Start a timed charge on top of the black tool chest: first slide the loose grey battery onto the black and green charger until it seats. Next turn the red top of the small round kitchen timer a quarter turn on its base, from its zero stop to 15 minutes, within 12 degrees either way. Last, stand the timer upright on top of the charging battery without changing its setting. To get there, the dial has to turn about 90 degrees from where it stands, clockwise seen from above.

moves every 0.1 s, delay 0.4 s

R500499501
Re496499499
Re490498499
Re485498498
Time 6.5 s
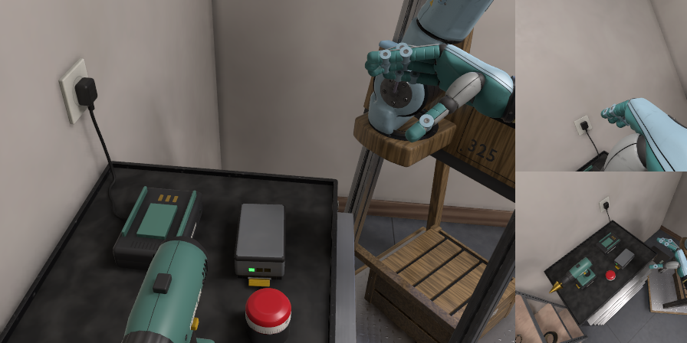C537 R544576393407531482469457585096t515488623i521606624m504606625r487607622l472604602e603519457

Re483498498
Re482498497
Re483498497
Re484498497
Re485498497
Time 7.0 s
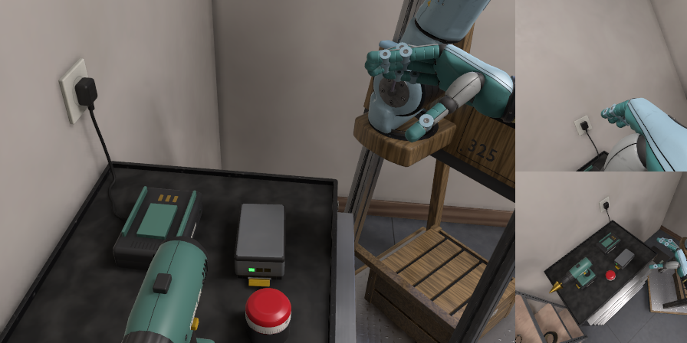C537 R544576393407531482469457585096t515488623i521606624m504606625r487607622l472604602e599518456

Re485499497
Re486499497
Re486500497
Rt500501500i500499500m500499500r500499500l500499501
R499500500500497498500m500499500r500496500l500497501e489498503
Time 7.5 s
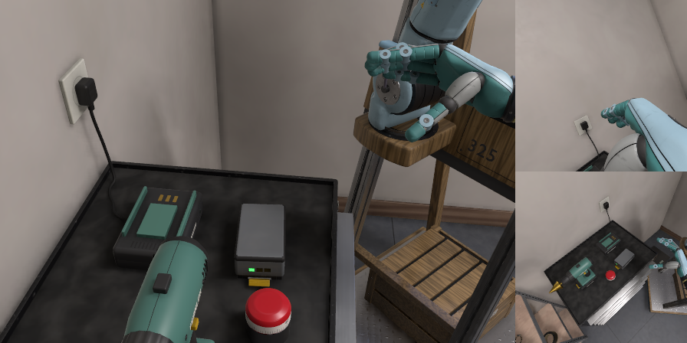C537 R544576393407531482469457585096t515488623i521606624m504606625r487607622l472604602e592517455

R498500498500494495500t500508502i500496501m500497500l500498501
R496500496500489490500t500502501i500498501m500497500
R493500495500484486500l501498501
R491501493501480482500l500499501
R489502492501477480500
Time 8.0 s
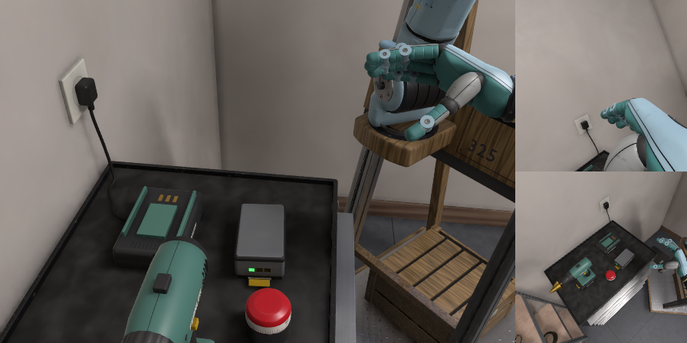C537 R544576393408533480466458584096t515490624i521604625m504605625r488603622l472602603e588517455

R488503490502474481500l500501500
R486505488504471483500
R484506487506469487500
R483508485509468490500
R483509485511468494500
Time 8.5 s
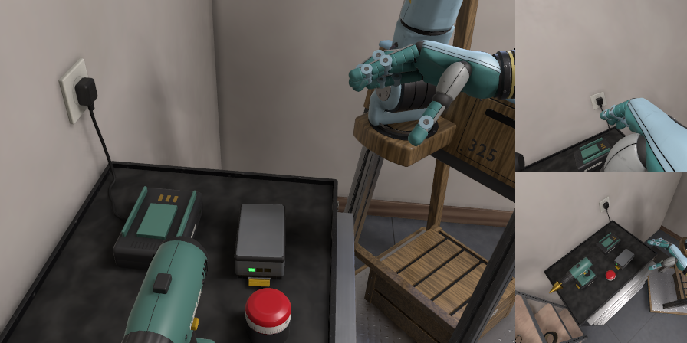C537 R540578389427553458436469570096t515491624i521602625m504603625r488603622l472601604e582513472

R483510485512469497500
R482511486514469500500
R482511487515470503500
R482511488516470505500
R483512489516471506500
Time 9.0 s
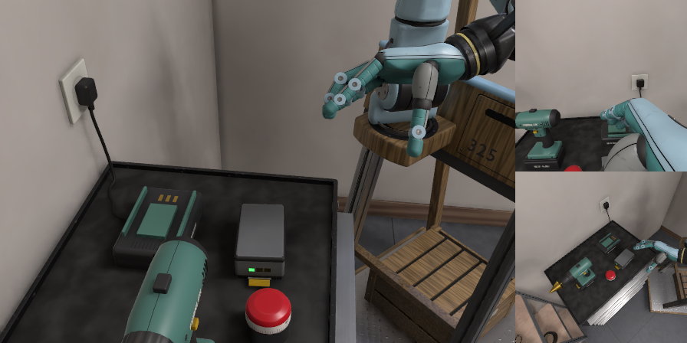C537 R535582382458568440409473532096t515491624i521602625m504603625r487603622l473601604e578512489

R484513490516471507500
R485513491517471508500
R485513493517472509500
R485513494517472510500
R486513495517473510500
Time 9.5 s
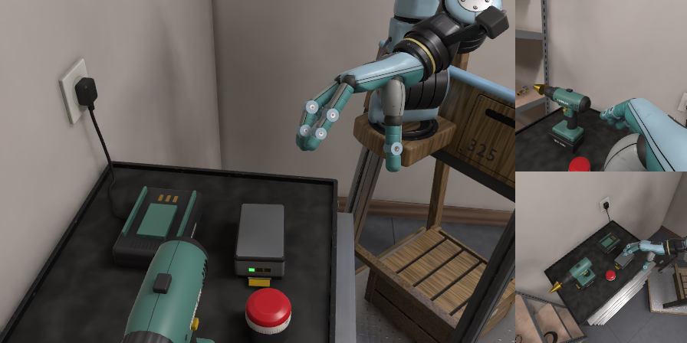C537 R528587376479580443407465485096t515491624i521602625m504603625r487603622l473601604e576512495

R487513496517473510500
R488513498517473510500
R488512499517473510500
R490511499515475509500
R491510500513478508500
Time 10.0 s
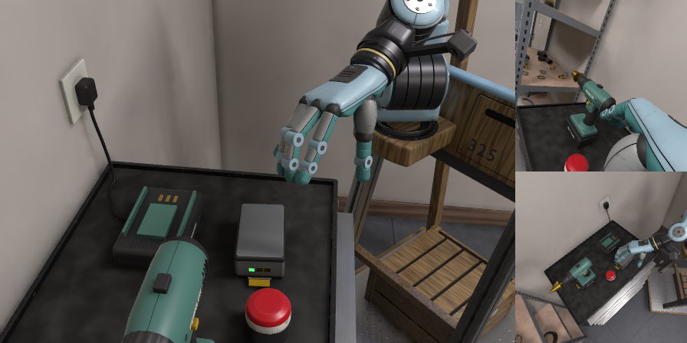C537 R523593374488590458427463443096t515491624i521602625m504603625r487603622l473601604e576512492

R493509501512480507500e501501483
R493509502513479507500
R491511503514476507500
R491513504516472507500
R491513504516471506500
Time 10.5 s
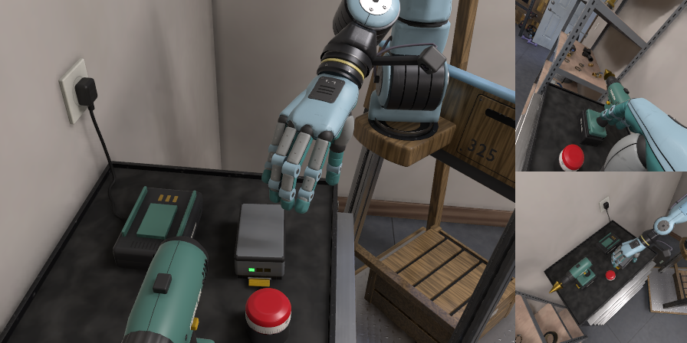C537 R518599374488596474456471415096t515491624i521602625m504603625r487603622l473601604e575512485

R491513505516471506500
R491514507516471505500
R492514508515470504500
R492514508515470503500
R492514509514470502500
